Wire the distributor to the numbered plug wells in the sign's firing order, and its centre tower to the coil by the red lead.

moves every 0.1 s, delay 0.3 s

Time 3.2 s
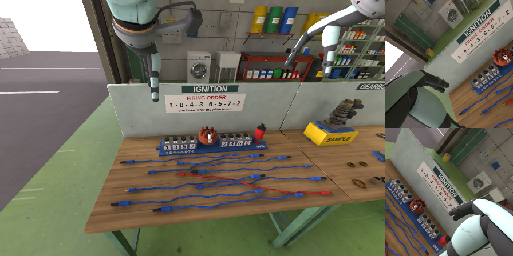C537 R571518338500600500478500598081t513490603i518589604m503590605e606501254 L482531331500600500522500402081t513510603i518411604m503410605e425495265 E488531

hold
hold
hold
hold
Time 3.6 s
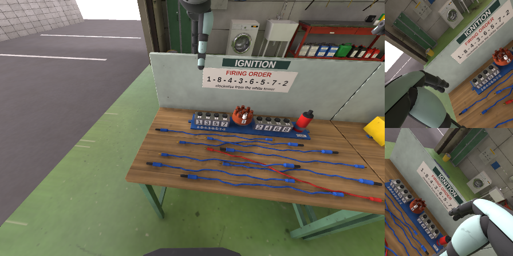C545 R592515322500600500499500600081t513490603i518589604m503590605e609499232 L504528333500600500501500400081t513510603i518411604m503410605e434492281 E500538

hold
Rt500501501i500499501m500498500 L494507499500500501500t500499500i500501500m500502500
Rt500507501i500493501m500493500 L490518499500501501500t500493501i500507501m500507500
Rt500511501i500488501m500488500 L486526500500501501500t500489501i500512501m500512500
Rt500514501i500490500m500488500 L482533501500501502500t500486501i500514501m500512500
Rt500513500i500494499m500488500 L479541501500502502500t500487500i500512500m500512500
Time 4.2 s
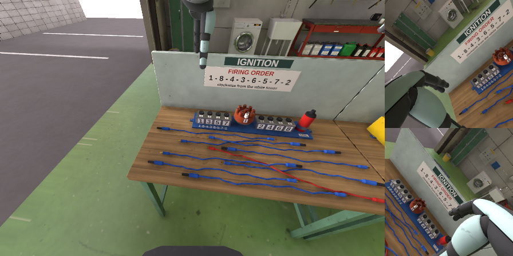C545 R593515321500600500500500600081t513490603i518589604m503589605e609499231 L503529333499600500501500400081t513510603i518411604m503411605e434492282 E500538

Rt500512500i500493499m500488500 L478546501500502502500t500488500i500511500m500512500
Rt500502500m500493500 L476549501500502503500t500493500i500506500
Rt501513499i500491500 L475551500501502503500t500486499i500507500
Rt500502500i500499500m500498500 L475552500501502503500t500498500i500502500
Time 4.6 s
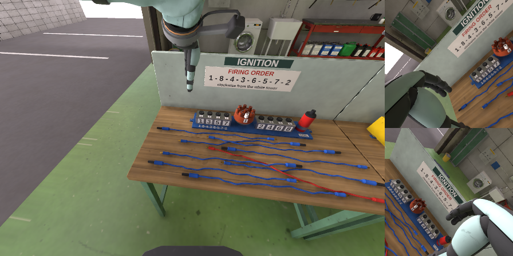C545 R593515321500600500499500600060t513504605i518576606m503576605e609498231 L496545334497600500498500400059t513496605i518426606m504424605e426497285 E500538

Rt500503500i500496500m500497500 L476551501500502503500t500496500i500504500m500502500
Rt501516497i500487498m500491498 L476550501500502503500t502480495i500516497m500510498
Rt499500500i500498500m500498500 L475551501500502503500t500501500i500501500m500502500
Ri500501500 L475551501500502503500t500504500
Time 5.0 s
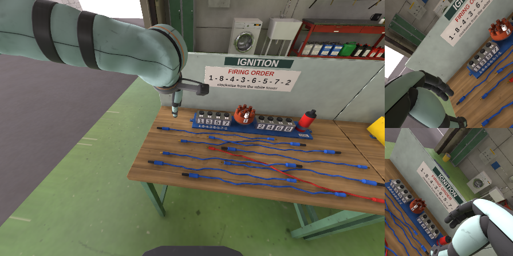C545 R593515321500600500499500600042t513514604i518568606m503569605e609499231 L486568335492600501495501400038t513484604i518434606m504433605e417507290 E500538

Rt499492501 L475551501500502503500m500497501
Ri500502500 L476551501500502502500
L476551501501502502500
L476551501501502503500
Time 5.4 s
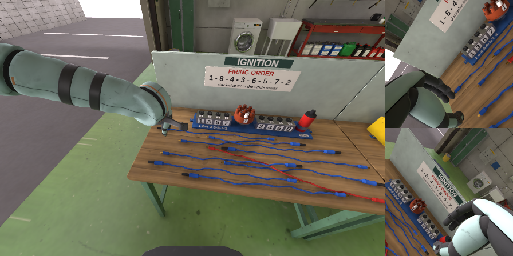C545 R593515321500600500499500600034t513517604i518564605m503565605e609499231 L475592336488599501492500400030t513480604i518439605m504437605e411519294 E500538

L476551501500502503500
L477548501500502502500e492532501
L480543500501502502500e493527500
L486534498e496524500
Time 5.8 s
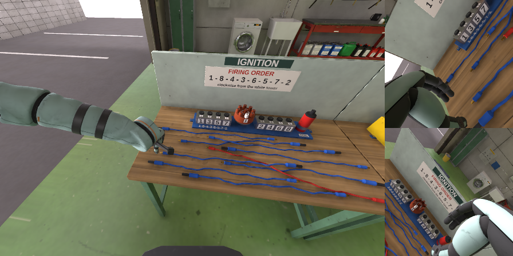C545 R593515321500600500499500600040t512513605i518566605m503566605e610499231 L463619337483599502488500401038t513486604i518436606m504435605e404539297 E500538

L493523496501501501500e500518501
L498510497
L499502499500500500500
hold
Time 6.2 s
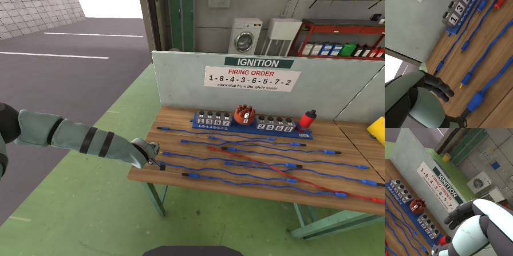C545 R593515321500600500500500600040t512513605i518566605m503566605e610499231 L456636337481598502486500401038t513486604i518436606m504435605e403548297 E500538

hold
hold
hold
R499498498 L500497499
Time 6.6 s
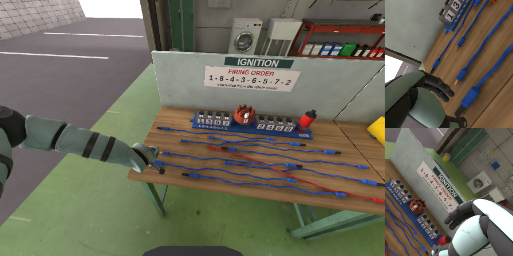C545 R593515321500600500500500600040t512513605i518566605m503566605e610499231 L455639336480598503485500401038t513486604i518436606m504435605e403550297 E500538

R498497497
L499497499
hold
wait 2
R504502500
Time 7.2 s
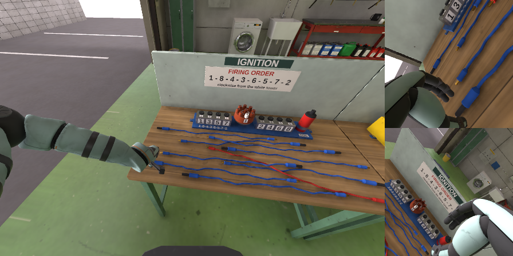C545 R593515321500600500500500600040t512513605i518566605m503566605e609498231 L455638336480598503485500401038t513486604i518436606m504435605e402549297 E500538

R517514502499502499500
R534533506497505497500
R550554509495506494500e525527509
R559576509493505492500e532540511
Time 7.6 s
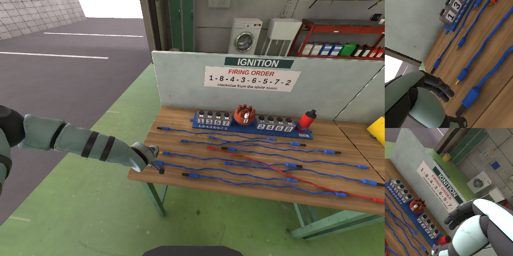C545 R596518321501600499501501600040t512513605i518566605m503566605e612500231 L456638336480598503485500401038t513486604i518436606m504435605e403549297 E500538

R559597506491503490500e534551511
R548613502490500488500e532560512
R528616501492497489500e527565512
R505606503498497492500e520568512
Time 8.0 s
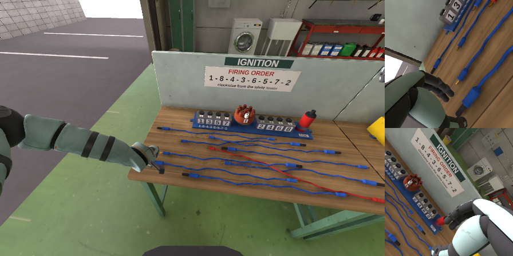C545 R617545325509599490508509599040t512513605i518566605m503566605e621511234 L455638336480598503485500401038t513486604i518436606m504435605e403549297 E500538

R484591506504498496500e513568510 L498499498
R468577509507497499500e505564511
R459562510509495500500e499557512
R457547509509494502500e496546510
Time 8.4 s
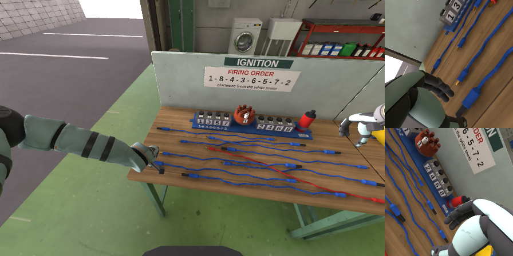C545 R627594327522596483507516598040t512513605i518566605m503566605e632539239 L455638336480598503485500401038t513486604i518436606m504435605e402550297 E500538

R461531506508495503500e495534507
R472519502506497502500e496523504
R486507500503498501500
hold
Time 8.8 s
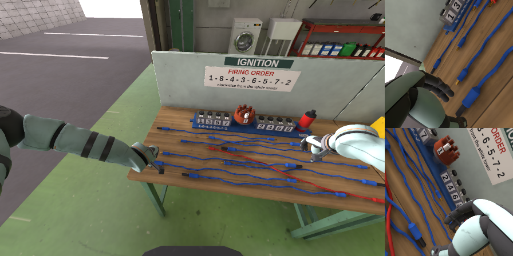C545 R608621332521598498499503600040t512513605i518566605m503566605e633566244 L455638336480598503485500401038t513486604i518436606m504435605e402549297 E500538

hold
hold
hold
hold
hold
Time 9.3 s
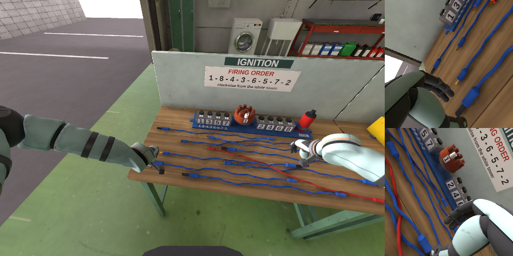C545 R605624333520598500497500600040t512513605i518566605m503566605e632569245 L455638336480598503485500401038t513486604i518436606m504435605e402549297 E500538

R499498500
hold
R500498499
hold
R499499499
R499507499
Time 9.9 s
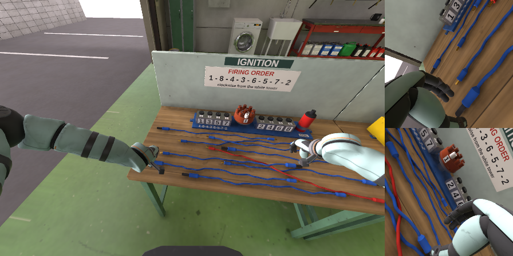C545 R605624333520598500497500600040t512513605i518566605m503566605e632569245 L455638336480598503485500401038t513486604i518436606m504435605e402549297 E500538

R499516499
R499523499
R500526498
R499522498
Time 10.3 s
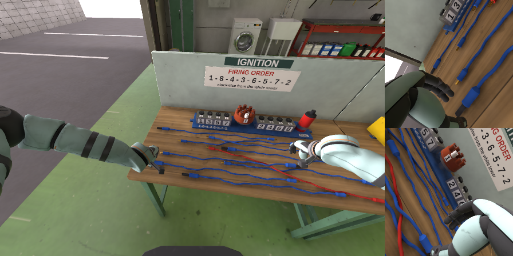C545 R605628333520598500497500600040t512513605i518566605m503566605e631572245 L455638336480598503485500401038t513486604i518436606m504435605e402549297 E500538

R499515499
R499507499
hold
hold
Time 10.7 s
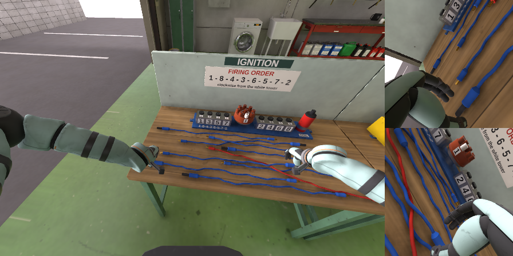C545 R605637333520598500497500600040t512513605i518566605m503566605e630577244 L455638336480598503485500401038t513486604i518436606m504435605e402549297 E500538

hold
B502498499
B508491497
B516482494
B523473490
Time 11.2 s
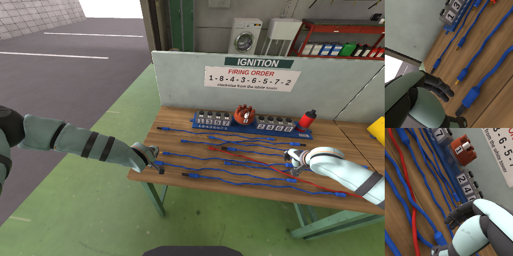C545 R605638333520598500497500600040t512513605i518566605m503566605e630579244 L455638336480598503485500401038t513486604i518436606m504435605e403549297 E500538

R504503503500500501500 B529466487
B535460485
B539455483
B540453482
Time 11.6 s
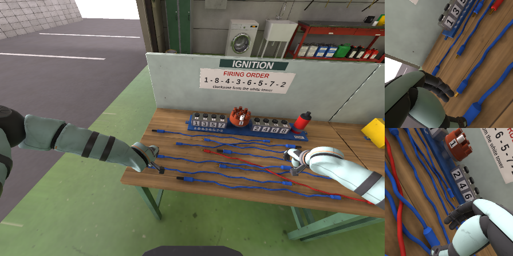C545 R606638333520598501497500600040t512513605i518566605m503566605e633579247 L456638337481598503485500401038t513486604i518436606m504435605e407550301 E500538

B540453483
B539455484
B536459485
B531464486
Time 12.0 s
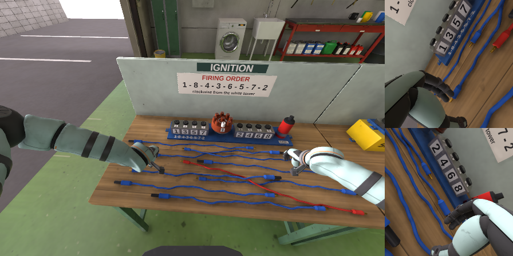C545 R605639333520598501497500600040t512513605i518566605m503566605e629579244 L455638336480598503485500401038t513486604i518436606m504435605e402549297 E500538

B525471489
B518480492
B510489496
hold
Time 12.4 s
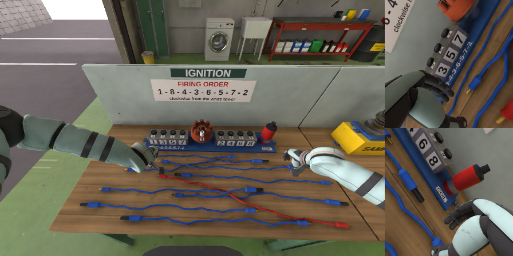C545 R604639332519598500497500600040t512513605i518566605m503566605e628579243 L455638335480598503485500401038t513486604i518436606m504435605e401549296 E500538

R497496497
hold
hold
hold
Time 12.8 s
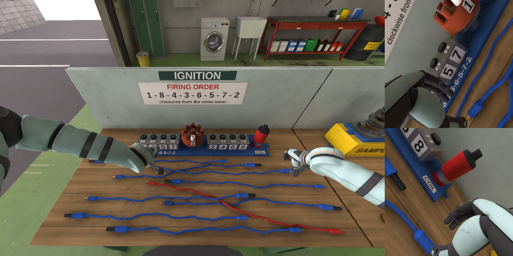C545 R604638332520598501497500600040t512513605i518566605m503566605e629579243 L454638335480598503486500401038t513486604i518436606m504435605e401549296 E500538

hold
hold
hold
R500504498t500503500i500498500m500498500 L500506498500501500500t500498500i500503500m500502500
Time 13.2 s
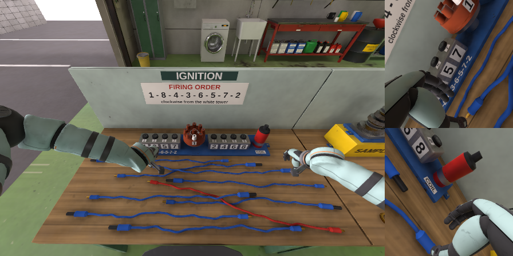C545 R605638333520598501497500600040t512513605i518566605m503566605e630579244 L455638336480598503485500401038t513486604i518436606m504435605e403549297 E500538

R502512498t500506500i500495500m500495500 L503514499500502500500t500495500i500506500m500505500
R503517498m500495500 L505518500500502499500m500505500
R504518498t500505500i500495500m500495500 L504519500501502499500t500496500i500506500m500505500
R502515498t500504500i500495500m500495500 L502517499t500497500i500506500m500505500
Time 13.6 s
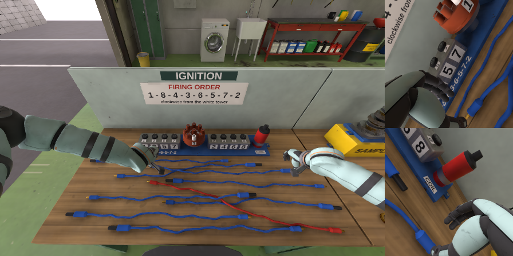C545 R605640333520598501497500600039t512514605i518566605m503566605e629580244 L456639336480598503485500401037t513486604i518436606m504436605e403551297 E500538

R499511498t500504500i500495500m500495500 L500514499t500497500i500506500m500505500
R499507498t500504500i500495500m500495500 L499509499500500500500t500497500i500506500m500505500
R499504499t500504500i500495500m500495500 L499505498t500497500i500506500m500505500
Rt500504500i500495500m500495500 Lt499496500i500506500m500505500
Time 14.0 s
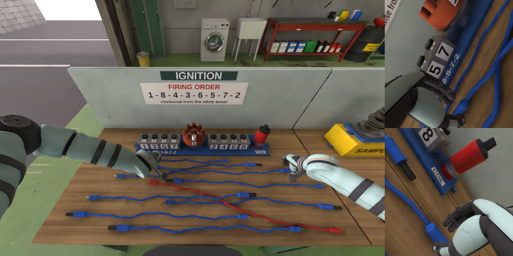C545 R606648332520598501497500600027t513520605i518560605m504559605e628584243 L457648336481598504482500402026t513481604i518443606m504442605e404558298 E500538

R499499499t500504500i500495500m500495500 L500500499i500507500m500505500
Ri500495500m500495500 Lt500496500i500507499m500505500
Rt500503499i500498499m500499499 Lt500501500i500503499m500505500
Rt501510497i500495498m500497498 Lm500506500
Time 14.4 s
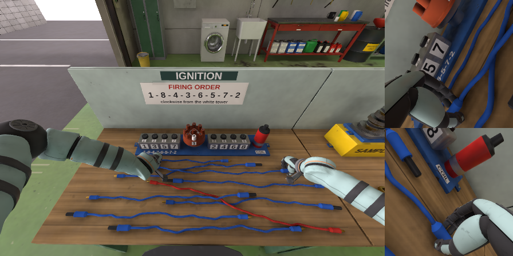C545 R606651332520598501497500600017t513524605i518554605m504554605e627586243 L457651336481598504482500402016t513478604i518449606m504448605e405560298 E500538

R500498500500501500500t502516495i500492497m500496498 L499499498t500495499i500506498m500501499
R500492500501502504500t502517495i499491497m500495498 L498492498499499496500t501487497i500510497m500501498e496493499
R499484500503504508500i499490497m500494498 L498483499500497491500t502481495i499512496m500502498e488488495
R498477500504506513500i499489496 L499474499500496485500m500504498e480485489
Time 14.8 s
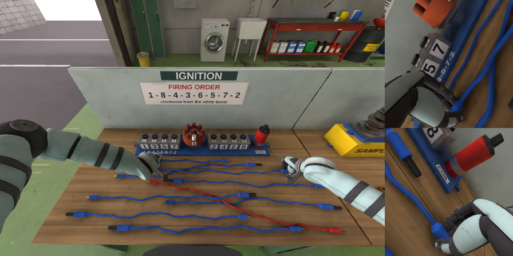C545 R606651332520598501497500600014t513525605i518552605m503552605e627586243 L458651336481598504482501402013t512478605i518452606m504453606e405560298 E500538

R498471500505508518500t501514495 L499467500499495481500t502485496
R497470500506509520500 L499465500499494479500t502487496i499510496
R495471501506509521500 L501466500499493477500t502486495i499512495
R494473502506509521500 L502467500499493477500t502484495i499513495
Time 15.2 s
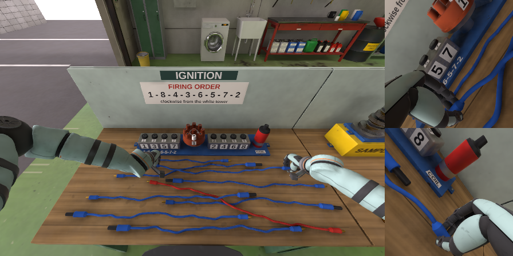C545 R606645332508600503504497600010t513528604i517551605m503551605e629583241 L458644336494600503486502401010t512475604i518453606m503452605e400555295 E500538

R493475502506510522500 L502469500499493477500t502483494
R492476501506510522500 L502472500499493477500
R491477501506509521500 L503473499500493477500
R490479501506509521500 L504474499500493477500e487505484
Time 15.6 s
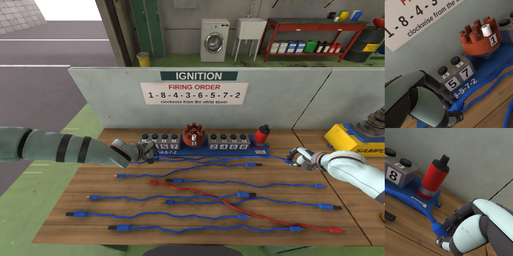C545 R603633334477596513520492598009t513528604i517550605m503550605e632577236 L460630337527596503498504400010t512476604i517454606m503453605e388550286 E500538

R489480501506510521500 L505477500499493477500
R487482501506510522500 L507480500499493477500
R486485501507509522500 L508482499500494476500
R485487501507509521500 L509484499500494476500
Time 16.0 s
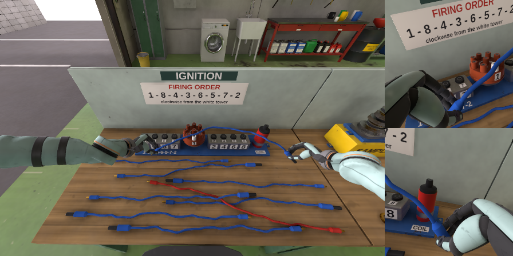C545 R599623335450582526537493593009t513529604i517550605m503550605e632577231 L462617337558581507510501400010t512475604i517453606m503453605e381551278 E500538

R483488501506510521500 L510485501500493477500e496541485
R479489504506510521500 L512486506500493477500e501551486
R475489509506509520500t500513495 L514488513500493478500e510555491
R471492518505507516500 L517491529500494483500e522550504
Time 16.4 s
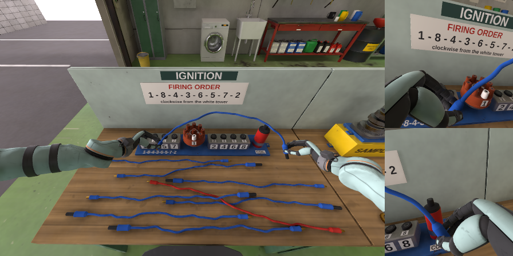C545 R592615337431559542552499586009t513528604i517550605m503550605e628587226 L467608337582556513519495402010t512475604i517453606m503453605e376560271 E500538

R468495527503505511500 L520495545500496488500e531537520
R468499531 L521500553500498494500e535518532
R470503532501500501500 L521504554500499498500e536503537
R470506531502500500500 L522508550501499500500e539500536
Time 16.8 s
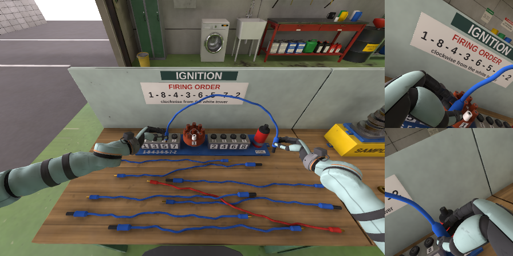C545 R581610342424533556561510578009t512528604i517550605m503550605e615607228 L474602346593529521526487404010t512475604i517453606m503452605e381581270 E500538

R470508529503500500500 L525510544503499501500
R470508526506500499500 L530509532507499501500
R470507524509500499500 L534507520509499501500
R474505519509500500500 L531506511508499501500
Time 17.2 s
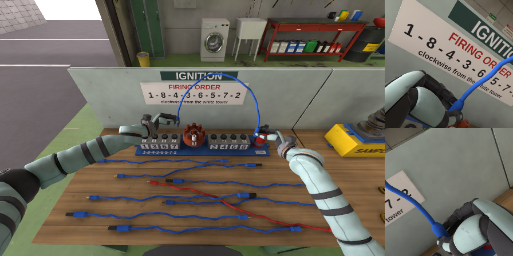C545 R565613358423528558562511577009t512528604i517550605m503550605e598618246 L484605371595522523526486405010t512475604i517453606m503452605e401585287 E500538

R481503513507501500500 L525504505507500501500
R490501506 L515501501505500500500
Lt500489497i500511496m500503499
hold
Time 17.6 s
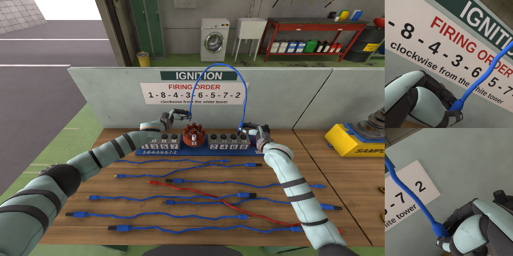C545 R553616368423521560562502578009t512528604i517550605m503550605e586622253 L497609380595520526527497404010t512475604i517453606m503452605e417594290 E500538

hold
R500499499 Lt501488497i500510496
hold
hold
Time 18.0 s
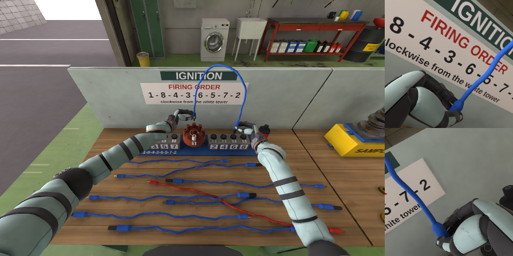C545 R551616369424520561563500578009t512528604i517550605m503550605e585622253 L499609380594519526527500404010t512476604i517454606m503452606e418596289 E500538

Lt503487496i499508497
hold
hold
hold
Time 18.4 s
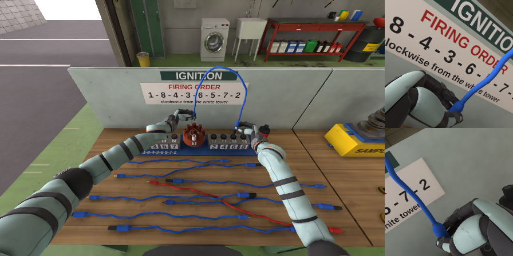C545 R552616369424520561563500578010t512527604i517550605m503551605e585622253 L499609380594519526527500404010t511476604i519455606m503452606e418596289 E500538

hold
hold
Rt503516495i500491497m501494497
hold
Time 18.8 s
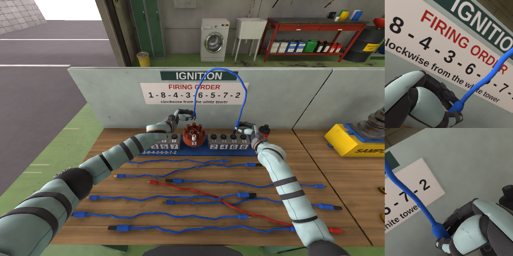C545 R552616369424520561563500578012t512526604i517550605m503551605e585622253 L499609380594519526527500404010t511476604i519454606m503452606e418596289 E500538

hold
R500500499500500499500 L500500500497500500500
R500503500499500499500 L500504502494500501500
R501505501498500499500 L499506502493500501500
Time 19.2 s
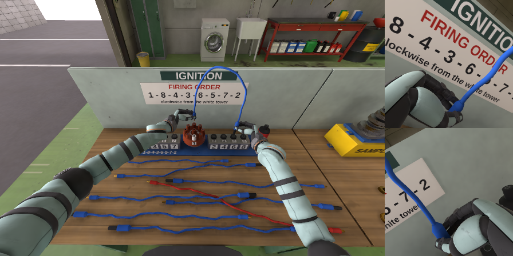C545 R552616369424520561563500578013t512526604i518551605m504551605e585622253 L499609380594519526527500404010t511476604i519454606m503452606e418596289 E500538

R501505501 L498506501494500500500t504487497m501504498
R500505500499500499500 L499507500
R500506499 L500507499499500501500
R500508498 L500506499
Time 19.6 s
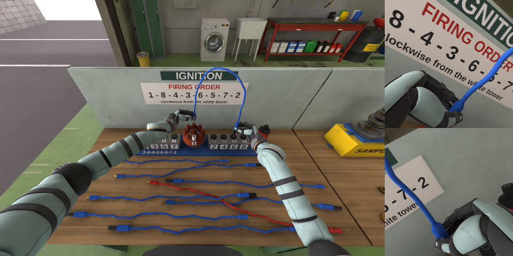C545 R552618370424522561563501578013t513525604i518551605m504551605e585622254 L499611381594522525527493404010t511476604i519454606m503452606e418592292 E500538

R500509498 L499506499
R499507499 L499504498
hold
Lt502486496i498510496
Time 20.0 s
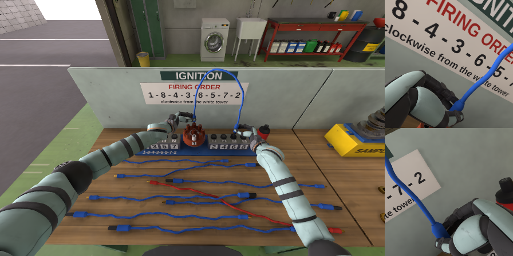C545 R552622370424523561563501578013t513525604i518551605m504551605e585622253 L499615382594523524527490404010t513476604i519454606m504452605e419592292 E500538

Lt502484495i498511495m500505497
Rt502518494i499490496 Lt502481494i498513494m500506497
R500501499t504531486i499481492m500489495 L501502498t504469486i498522489m500510495
R499505498t507543473i498472484m500484491 L501506498501500500500t507457473i497530481m500515492
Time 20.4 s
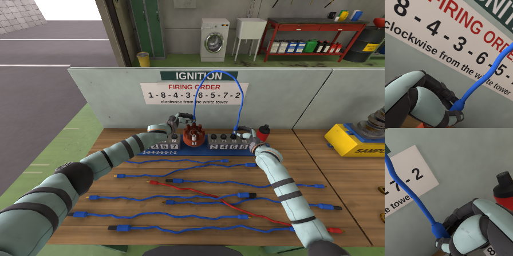C545 R552624370424523561563501578013t513525604i518551605m504551605e585622253 L499616382594523524527491404010t513476604i519454606m504452605e419593292 E500538

R499506498t507544471i497471483m500483491 L500509498501500501500t507456471i497532479m500516491
R499507499m501483491 L500511498501500501500i497533478m500517490
R499507500500500499500 L500508499
hold
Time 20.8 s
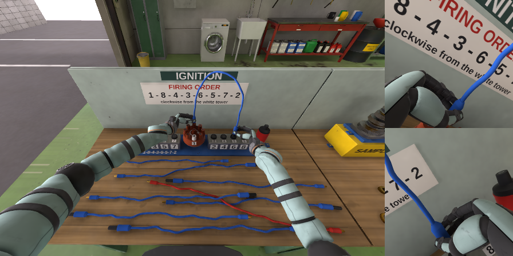C545 R552625370424523561563501578012t513526604i521550605m503551605e585622253 L499617382594522524527491404009t513474604i518454606m504452605e420594292 E500538

R500502500 L501506499
hold
hold
hold
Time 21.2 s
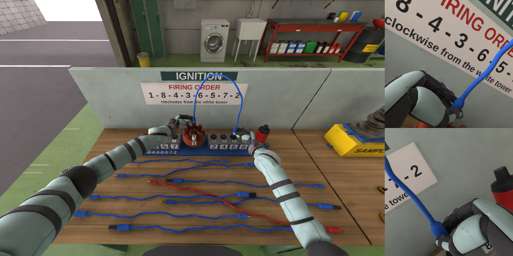C545 R552627371424523561563500578011t514527604i519550605m508551605e584622254 L499619382594522525527493404008t514473604i518453606m504452605e421595292 E500538

hold
hold
L501508498500500502500
L501511497501500502500
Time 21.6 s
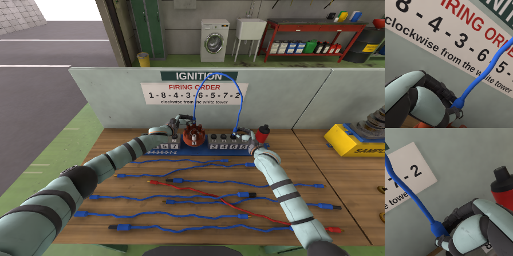C545 R552627370424523561563500578011t514527604i519550605m508551605e585622254 L499619383594522525527493404008t515473604i518453606m504452605e422596292 E500538

Ri497471483m496482490 L501512496501500501500
R499502500 L501512496
R499503500
R500505500 L502509496
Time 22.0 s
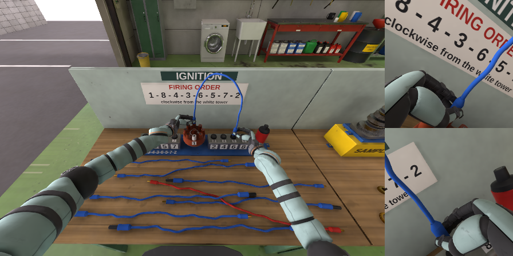C545 R552627371424523561563500578011t514527604i519550605m508551605e585622254 L500619382594522525527495404008t515473604i519453606m504452605e422596291 E500538

R500508500 L502510497
R499511500 L501509498
R499514499 L501506498
R499517499m498483491 L501502499
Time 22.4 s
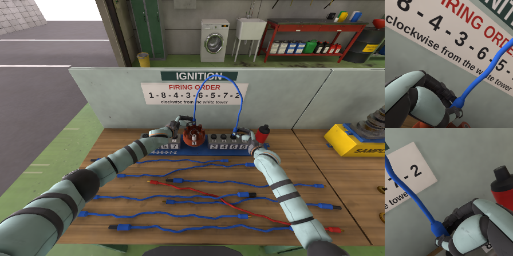C545 R552627371424522561563500578011t514527604i519551605m506551605e585622254 L500620382594522526527496404008t515472603i519452606m504451605e423598290 E500538

R499518499 L501500499
R498512499 L501499499499500501500
L501499499
hold
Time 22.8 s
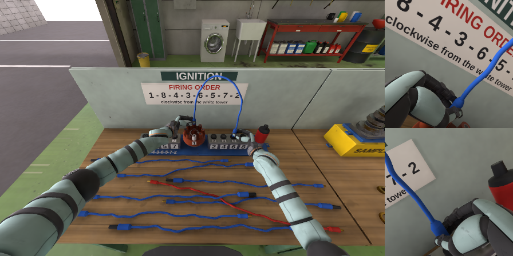C545 R552630371424522561563499578011t515527604i519551605m507552605e584622254 L500620382594522526527496404008t514472603i519453606m504451605e423598291 E500538

R498504499 L501499499
R499500499 L500498499
R499497499 L500497500
R500495499 Lt507460475i497533480m501517491
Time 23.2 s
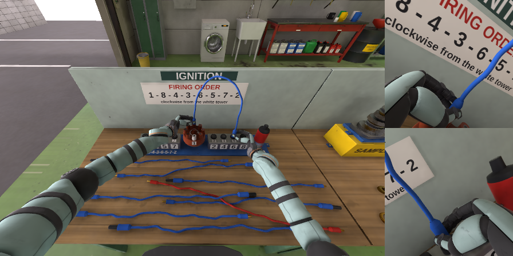C545 R552631370424522561563499578011t517528604i519551605m509552605e584622254 L500619382594523526527495404008t513472603i518453606m504451605e422597290 E500538

L500497499t506465481i497528484m501514493
Lt507462478i497530482m501515492
Lt508458473i497532480m501516491
Lt508457471i497533479m499517491
